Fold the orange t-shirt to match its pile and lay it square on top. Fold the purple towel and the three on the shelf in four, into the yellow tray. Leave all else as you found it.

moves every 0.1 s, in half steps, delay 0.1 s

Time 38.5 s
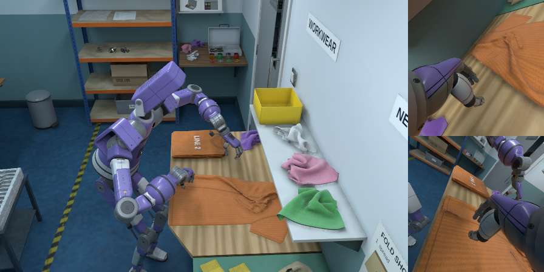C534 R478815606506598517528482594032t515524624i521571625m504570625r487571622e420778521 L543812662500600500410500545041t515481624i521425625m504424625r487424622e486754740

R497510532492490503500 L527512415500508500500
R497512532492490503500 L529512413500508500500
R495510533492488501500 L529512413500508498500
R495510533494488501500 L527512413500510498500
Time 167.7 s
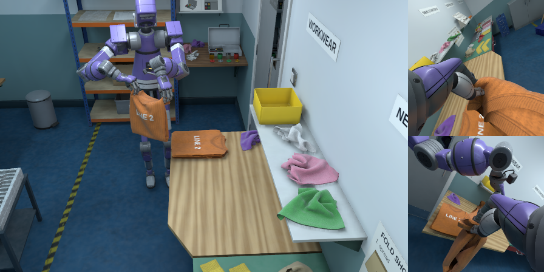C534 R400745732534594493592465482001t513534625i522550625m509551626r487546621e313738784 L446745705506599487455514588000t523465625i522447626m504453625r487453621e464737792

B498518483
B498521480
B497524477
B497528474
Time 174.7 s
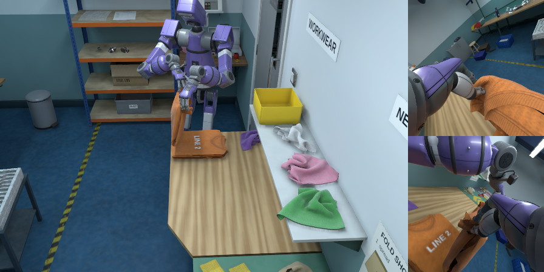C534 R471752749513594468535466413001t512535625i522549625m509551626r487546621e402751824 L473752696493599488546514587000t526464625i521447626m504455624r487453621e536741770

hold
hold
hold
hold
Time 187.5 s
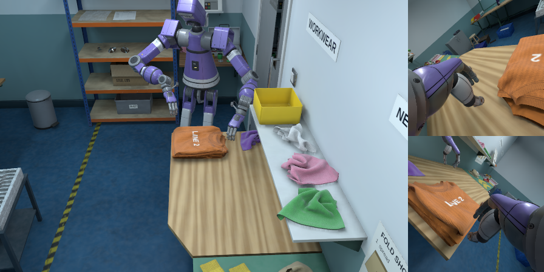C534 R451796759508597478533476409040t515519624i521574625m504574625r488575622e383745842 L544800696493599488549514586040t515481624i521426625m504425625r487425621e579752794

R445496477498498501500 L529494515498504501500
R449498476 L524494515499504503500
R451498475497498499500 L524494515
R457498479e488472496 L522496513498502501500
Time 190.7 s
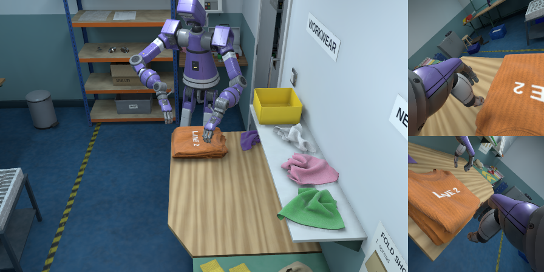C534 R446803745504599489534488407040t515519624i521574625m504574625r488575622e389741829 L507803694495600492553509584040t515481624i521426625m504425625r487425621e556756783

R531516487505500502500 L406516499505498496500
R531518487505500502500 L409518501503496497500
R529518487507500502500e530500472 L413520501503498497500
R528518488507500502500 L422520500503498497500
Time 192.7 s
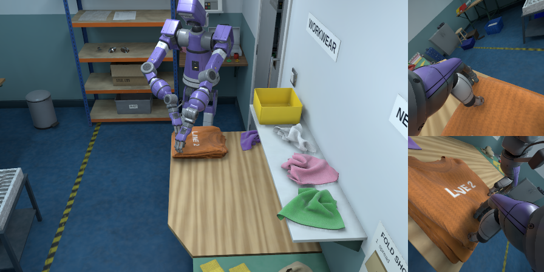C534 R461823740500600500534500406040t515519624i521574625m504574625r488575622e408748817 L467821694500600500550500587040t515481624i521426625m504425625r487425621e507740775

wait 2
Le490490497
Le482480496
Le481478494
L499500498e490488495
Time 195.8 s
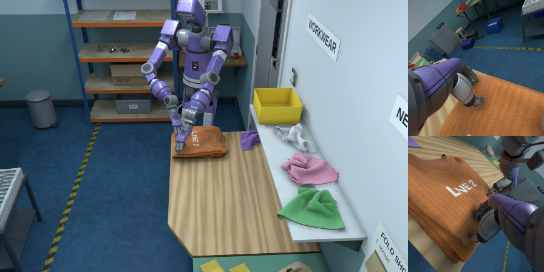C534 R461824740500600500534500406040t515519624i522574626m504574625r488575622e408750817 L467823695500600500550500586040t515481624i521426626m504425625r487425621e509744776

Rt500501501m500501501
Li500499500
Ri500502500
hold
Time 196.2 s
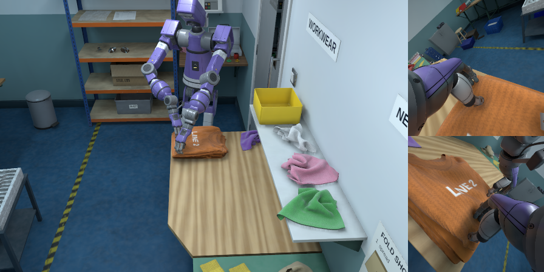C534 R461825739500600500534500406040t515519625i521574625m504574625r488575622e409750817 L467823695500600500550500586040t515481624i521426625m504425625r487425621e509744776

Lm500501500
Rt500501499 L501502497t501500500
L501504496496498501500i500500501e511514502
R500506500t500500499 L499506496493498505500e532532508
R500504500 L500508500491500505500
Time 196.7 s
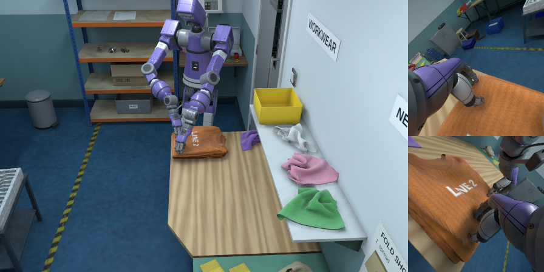C534 R461825740500600500534500406040t515519624i521574625m504574625r488575622e409750817 L467824695499600498550502587040t515481624i521425625m504426625r487425621e510745776

Ri499502500m500502500 L500504500491500505500
L498504501495500504500
hold
Ri500501501 Lt500499500i500499500
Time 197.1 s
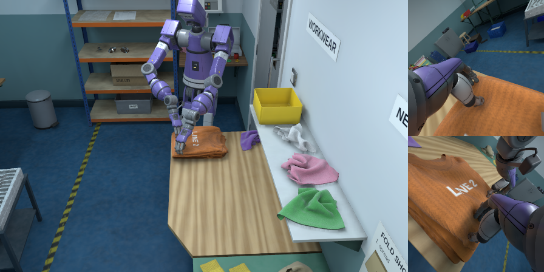C534 R461825740500600500534500406041t515519624i520575625m504575625r488575622e408750817 L467824695496600493550508587040t515481624i521426626m504426625r487425621e517751777

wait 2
R498504501t500501501 L496504501
R497504503i501501500 L492504503
R494504506m499500501 L489502504
R492506507 L486502507
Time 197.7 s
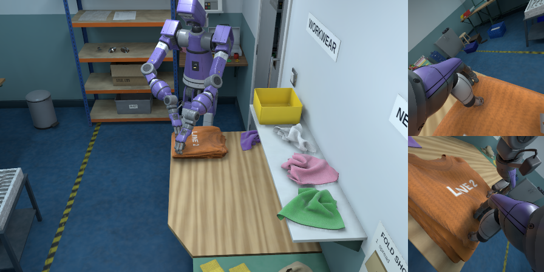C534 R461824740500600500534500406040t515520625i521575626m504575625r488575622e408750817 L466824695496600493550508587040t514481624i521426626m504426625r487425621e516751778

R490506508t500499500 L484504508t503499500i501499499
R491506510t500498500m500499500 L484504508
R491506510t499497500 L484502508
R491506510t499496500i500499500m501498500 L482502509t504499500i500499500m500499500
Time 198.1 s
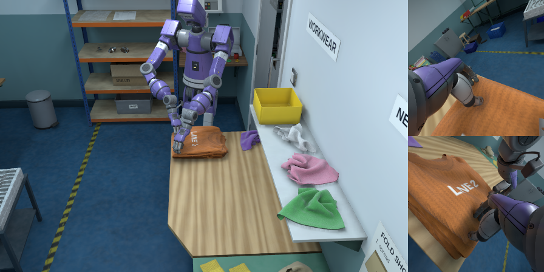C534 R460825741500600499534499406039t516522625i521576626m503576626r488575622e406750819 L463824696496600493550508587040t513480624i522425625m504426625r487425621e515751778

R491506510t499496500i500498499 L486502507i500500501
R492504507m500498499 L487502507t504500501i499501501
R493504505i500498499
Ri500498500m500497499
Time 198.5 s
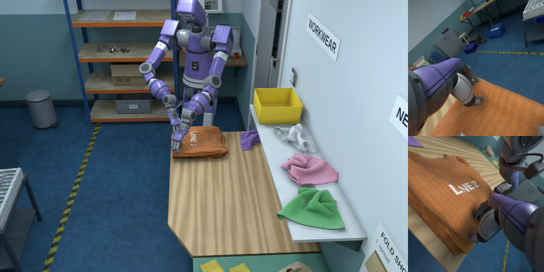C534 R458825743500600499534499406042t515519624i521575625m504575626r488575622e405750820 L461824697496600493550508587039t515480624i521425626m504425625r487425621e515752779

hold
R499504503i499498500 Lt503501500
hold
Lt503502500
R498502501i500498500m500499500
R498498501t500500499 L498498501498500501500
R498492501500500500500 L498492501
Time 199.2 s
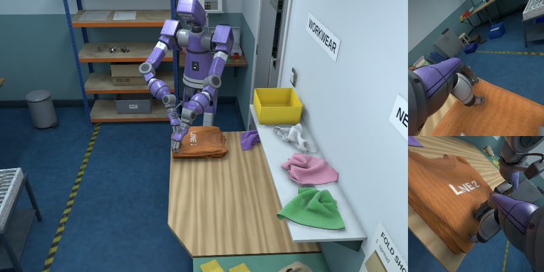C534 R458825743500600500534500406041t515518624i521574625m504574625r488575622e405750820 L461824697496600493550508586040t515480624i521426626m504425625r487425621e515752779

R496488501 L499490503
R498486501497500499500t500501501 L498486501
R500484500t500501501i501500500m500501500e491490499 L500484500
R501484502497500499500i500501500e491488499 L500482500t498500500
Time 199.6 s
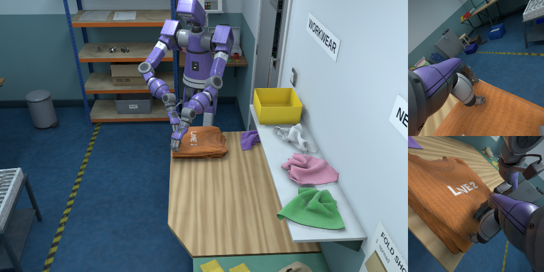C534 R458822743501600498534498406039t515519624i521573625m504573625r488575622e403750820 L460822697496600492550509586041t518481625i521426626m504425625r487425621e517753779

R500482500 L501484502
R500482500497500499500 L500484500498500501500
R500482500 L500484500
R501482502497500499500 L500482500
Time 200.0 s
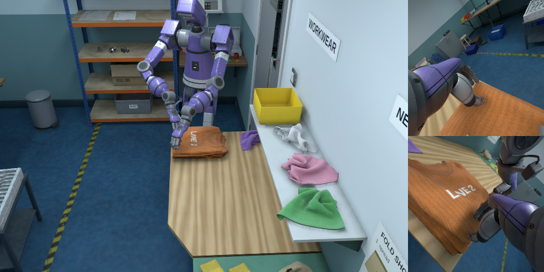C534 R458818743501600497534496406040t515519625i521574625m504574625r488575622e401748821 L460818697496600491550510586041t516481625i521426626m504425625r487425621e520754779

R500482500497500499500 L501482502
R499484503497500499500 L504484501501500502500
R496484501497500499500 L511482500499500503500
R494484502496500499500 L519480500
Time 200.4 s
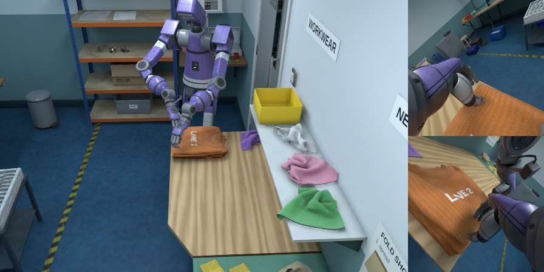C534 R458814743502600495534494406040t515519625i521574625m504574625r488575622e400747821 L461814697495599491549510586041t516481625i521426626m504425625r487425621e523755779

R491484503496500499500 L532482501498500501500
R487484507497500497500 L545482501498500501500
R482484509497500497500 L556482503498500501500
R478484510496500499500 L566482502
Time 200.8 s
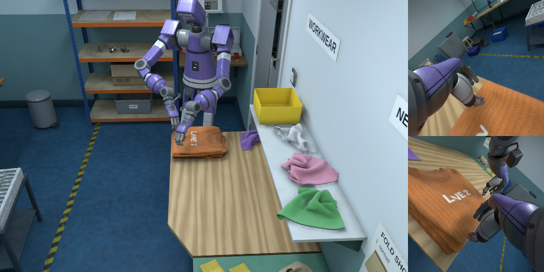C534 R456811744503600492534491406040t515519625i521574625m504574625r488575622e397746823 L468810698494599489549512586041t516481625i521426626m504425625r487425621e531757779

R476486511496500499500 L577484502499500503500
R476488509497500499500 L582484503
R472486510497500497500 L590484502498500501500
R472486510495500498500 L590484502498500501500
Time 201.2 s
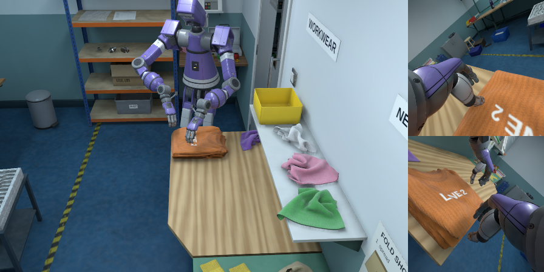C534 R451808746504599489534488407040t515519625i521574625m504574625r488575622e392745827 L485806698493599488549514586041t516481625i521426626m504425625r487425621e546758782

R470488511 L592486503498500501500
R472488510496500499500 L592488503499500503500
R475486507495500498500 L584490502499500503500e569480516
R475490507 L581490501498500501500e563478516
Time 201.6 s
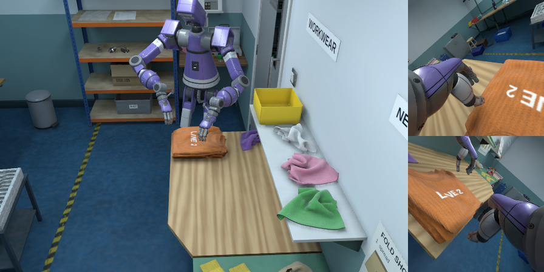C534 R445805747505599486534485407040t515519625i521574625m504574625r488575622e387743832 L501803699492599486549516586041t516481625i521426626m504425625r487425621e562757785

R477488506497500499500 L573492504498502501500e555478517
R479488505496498499500 L572492504
R479492505496498499500 L567496510
R480492505497498497500 L564496513502502499500
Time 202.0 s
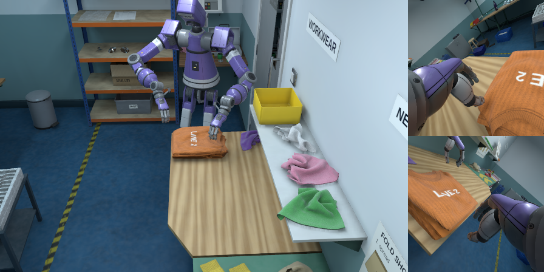C534 R440802749506598483534482408040t515519625i521574625m504574625r488575622e383741836 L519801699492599485550517585041t516481625i521426626m504425625r487425621e574752789

R480490505 L560496515
R482490504497498499500 L558496515500502500500
R482492504496498499500 L557496518500502500500
R484492503 L554496521500502500500
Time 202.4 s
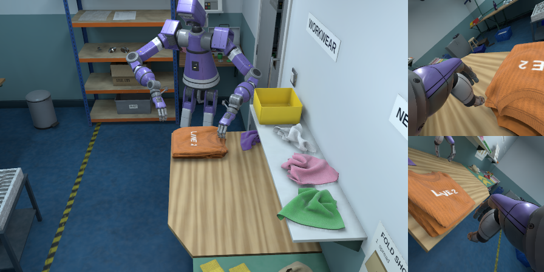C534 R436800750507598481535479409040t515519625i521574625m504574625r488575622e381739839 L531800702492599485551517584041t516481625i521426626m504425625r487425621e583748793

R484494503497500499500 L552496522500502500500
R485494501497500499500 L550498521
R486494503497498499500 L547498517501502502500
R485494501497498499500 L543498519
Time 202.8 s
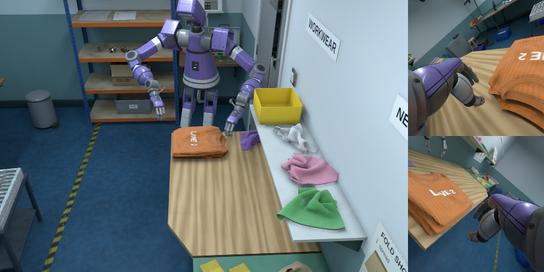C534 R433799750508597478535477409040t515519625i521574625m504574625r488575622e379738841 L542800707491599485552517584041t516481625i521426626m504425625r487425621e591742798

R488494502 L541500519502502499500
R490496501497500499500 L536500519
R490496501 L535500515500502500500
R490498501 L531500515
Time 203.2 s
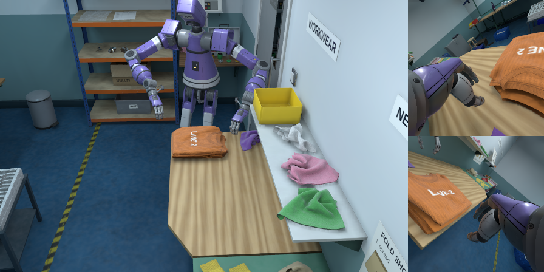C534 R431798750509597477536475410040t515519625i521574625m504574625r488575622e377736843 L550799711491599486553517583041t516481625i521426626m504425625r487425621e596737802

R492496501498498501500e494486500 L527500511
R494498500 L520500510
L515496505
hold
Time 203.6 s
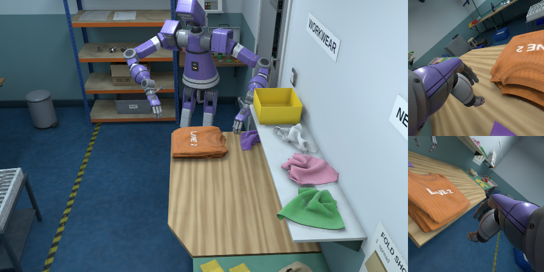C534 R428798750509597476536474410040t515519625i521574625m504574625r488575622e376735843 L554800712491599486553517583041t516481625i521426626m504425625r487425621e599734804

hold
hold
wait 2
R509496507
R512494509
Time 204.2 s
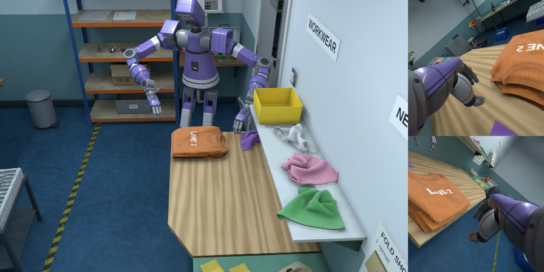C534 R428798750509597476536474410040t515519625i521574625m504574625r488575622e376734843 L554799712491599486553517583041t516481625i521426626m504425625r487425621e599734804

R512494509
hold
hold
L506498504
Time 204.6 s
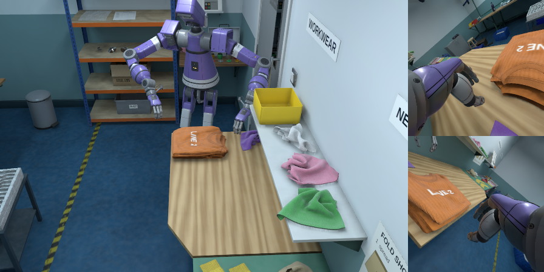C534 R429797750509597476537474410040t515519625i521574625m504574625r488575622e376735844 L554799712491599486553517583041t516481625i521426626m504425625r487425621e599734804

L492498501
L473498497
L450498490500498500500
L434496481500496500500
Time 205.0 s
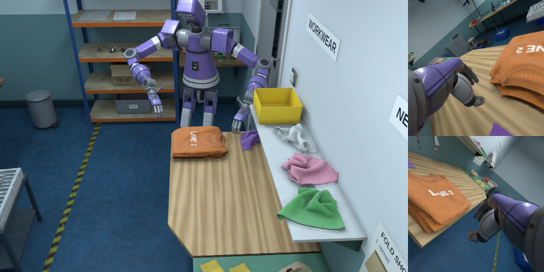C534 R430797751509597476537474411040t515519625i521574625m504574625r488575622e376735844 L551799712491599486553517583041t516481625i521426626m504425625r487425621e598735804

L422494477500496500500
R497500499499500498500 L418492478500496500500
L423492481
L429494480500496500500
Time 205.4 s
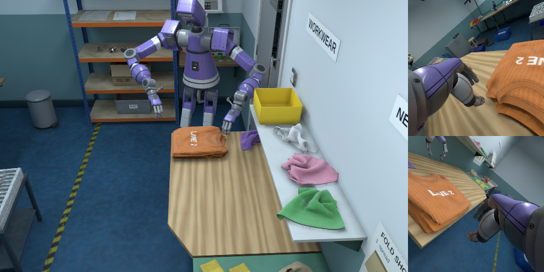C534 R430797751510597476536474411040t515519625i521574625m504574625r488575622e376735844 L535798707491599486551517585041t516481625i521426626m504425625r487425621e591743798

L441496483
L453496487
L475498494
hold
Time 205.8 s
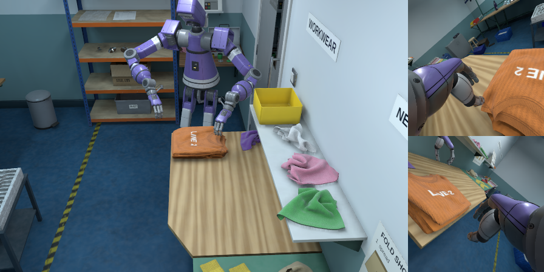C534 R430797751510597476536474411040t515519625i521574625m504574625r488575622e376735844 L524797704491599486549516585041t516481625i521426626m504425625r487425621e582748793

hold
hold
E502499
E518492
E547478
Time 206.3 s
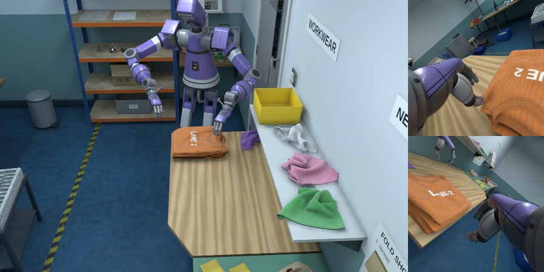C534 R430797751510597476536474411040t515519625i521574625m504574625r488575622e376735844 L523797704491599486549517585041t516481625i521426626m504425625r487425621e582749793

E583461
E611448
E624442
E620445
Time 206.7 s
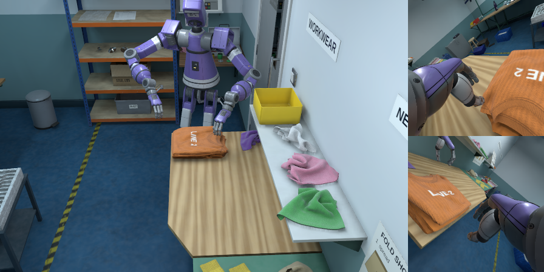C534 R430797751510597476536474411040t515519625i521574625m504574625r488575622e376735844 L523797704491599486549517585041t516481625i521426626m504425625r487425621e582749793

E597455
E561472
hold
hold
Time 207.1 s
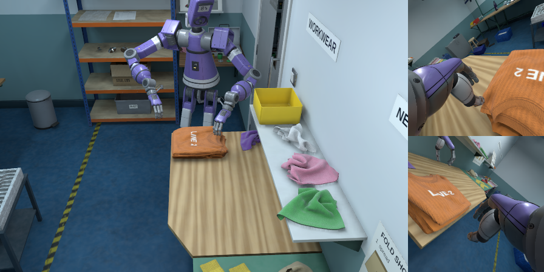C534 R430797751510597476536474411040t515519625i521574625m504574625r488575622e376735844 L523797704491599486549517585041t516481625i521426626m504425625r487425621e582749793

hold
hold
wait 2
E498500
E482505
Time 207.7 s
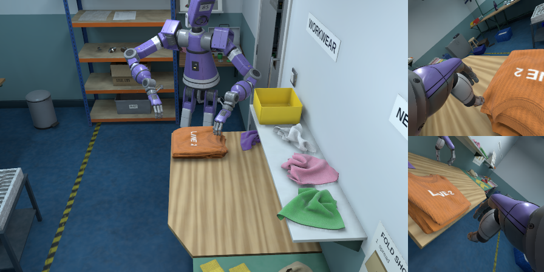C534 R430797751510597476536474411040t515519625i521574625m504574625r488575622e376735844 L523797704491599486549517585041t516481625i521426626m504425625r487425621e582749793

E452512
E417522
E389529
E376533
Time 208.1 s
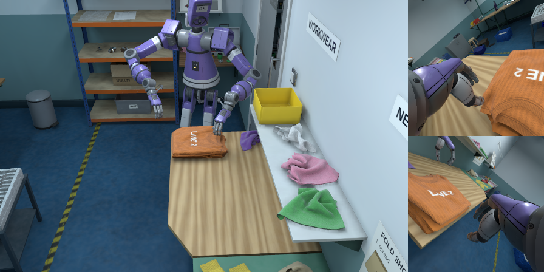C534 R430797751510597476536474411040t515519625i521574625m504574625r488575622e376735844 L523797704491599486549517585041t516481625i521426626m504425625r487425621e582749793

E380532
E404526
E439516
hold
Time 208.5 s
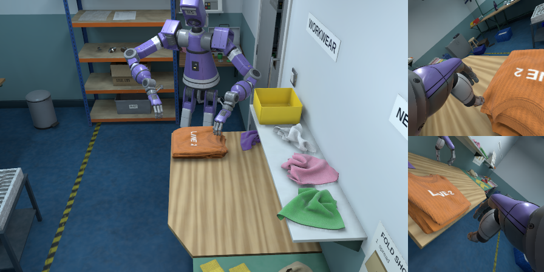C534 R430797751510597476536474411040t515519625i521574625m504574625r488575622e376735844 L523797704491599486549517585041t516481625i521426626m504425625r487425621e582749793

hold
hold
hold
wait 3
B501498502
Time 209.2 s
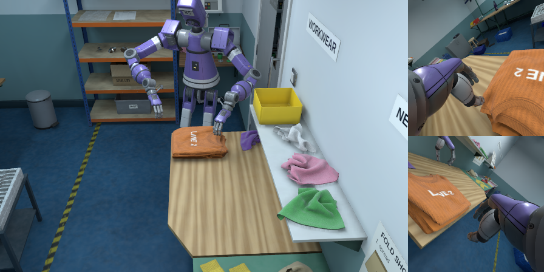C534 R430797751510597476536474411040t515519625i521574625m504574625r488575622e376735844 L523797704491599486549517585041t516481625i521426626m504425625r487425621e582749793

B502494505
B503489509
B504485513
B505481517
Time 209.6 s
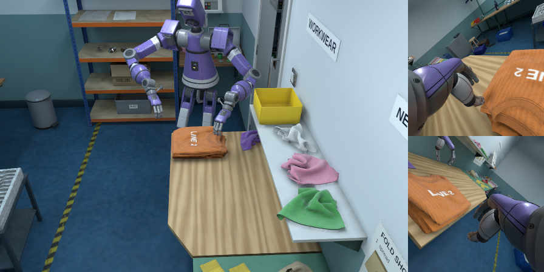C534 R429797750510597476538474411040t515519625i521574625m504574625r488575622e374735842 L523797705491599486548517586041t516481625i521426626m504425625r487425621e580749794

B507478519
L499500498 B508474522
B509471525
B509468528
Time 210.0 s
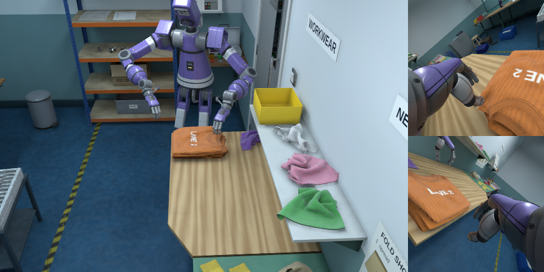C534 R426797748511597476542474413040t515519625i521574625m504574625r488575622e366735837 L522797707492599485544517588041t516481625i521426626m504425625r487425621e574749800

B510466530
B511464532
B512463533
B513462534
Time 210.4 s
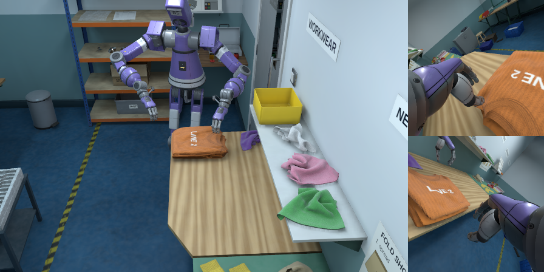C534 R421797743513597478550474417040t515519625i521574625m504574625r488575622e354735827 L520797711494599484536517592041t516481625i521426626m504425625r487425621e564749808

B513461534
B513460536
B512461534
B512462534
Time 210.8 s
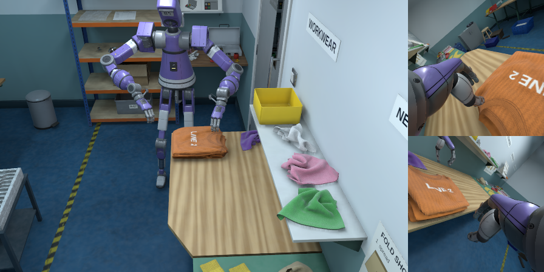C534 R415797737516597479558474423040t515519625i521574625m504574625r488575622e340735813 L518797715495599484526517595041t516481625i521426626m504425625r487425621e552749816

B511463533
B510466531
B510467529
B510470526
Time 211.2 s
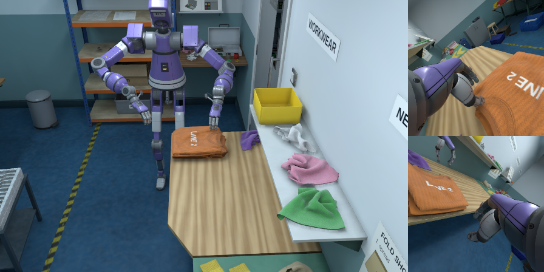C534 R411797731517597481565474428040t515519625i521574625m504574625r488575622e329735800 L515797719497599484517517597041t516481625i521426626m504425625r487425621e540749822

L500500500 B508473524
B507476521
B506479518
B505484514
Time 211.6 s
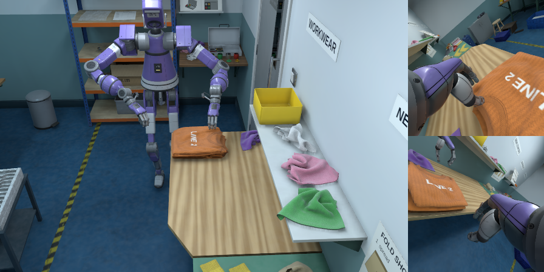C534 R408797726519597482570474433040t515519625i521574625m504574625r488575622e322735789 L513797721498599484510517598041t516481625i521426626m504425625r487425621e530749826

B504488511
B502492507
B501496504
B501498503
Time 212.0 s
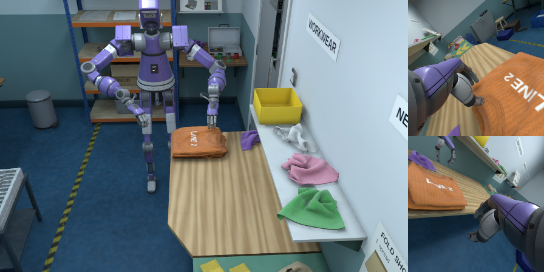C534 R407797724519597483572474436040t515519625i521574625m504574625r488575622e318735783 L512797722499599483507517598041t516481625i521426626m504425625r487425621e525749828

B502495506
B504491512
B507486518
B509482523
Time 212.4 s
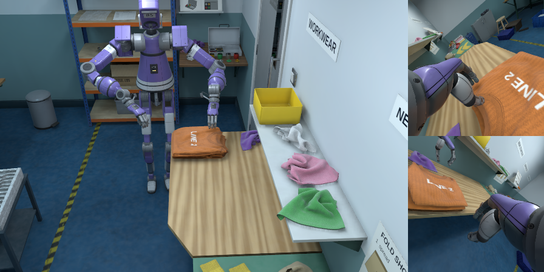C534 R408797723519597483573474437040t515519625i521574625m504574625r488575622e318735780 L512797723499599483506517598041t516481625i521426626m504425625r487425621e524749829

B511479528
B513476533
B515472538
B517470542
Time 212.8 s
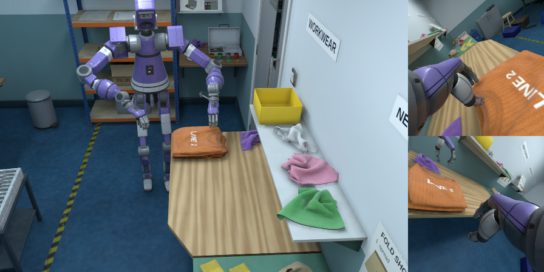C534 R410797717521597484578474443040t515519625i521574625m504574625r488575622e315735768 L514797726500599483497517599041t516481625i521426626m504425625r487425621e517749832

B518468545
B519466547
B520463551
B521462552
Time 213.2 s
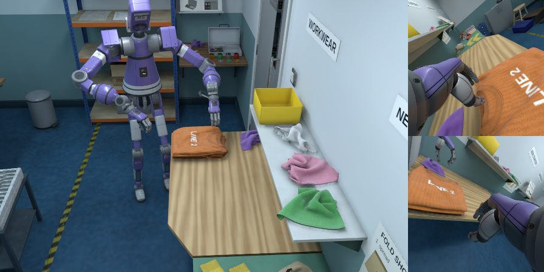C534 R414797708523597487585474453040t515519625i521574625m504574625r488575622e314735747 L516797731502599483485517597041t516481625i521426626m504425625r487425621e506749837

B522461554
B522461554
B521461553
B521461554
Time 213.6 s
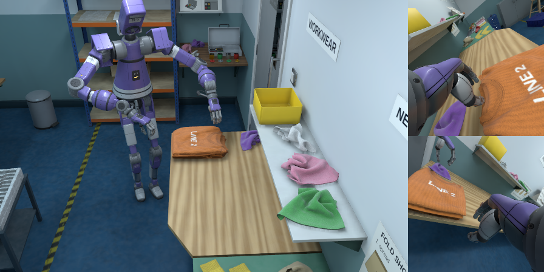C534 R419797700524597491590474465040t515519625i521574625m504574625r488575622e316735722 L518797736505599484472517594041t516481625i521426626m504425625r487425621e491749840

B521463552
B521463551
B520465549
B518467545
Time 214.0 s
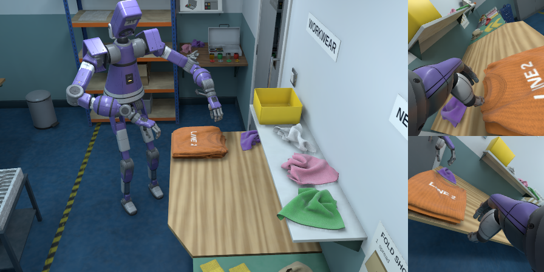C534 R428797691526597495595474481040t515519625i521574625m504574625r488575622e322735697 L519797743507599485456517588041t516481625i521426626m504425625r487425621e477749841

B516470542
B515472538
B513476534
B511479529
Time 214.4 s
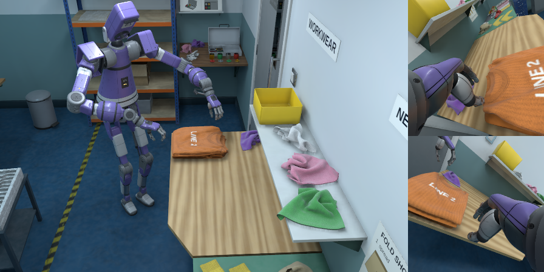C534 R436797685526597498596474493040t515519625i521574625m504574625r488575622e329735678 L519797748509599486445517582041t516481625i521426626m504425625r487425621e465749840

B509483524
B507486518
B505490513
B503494507
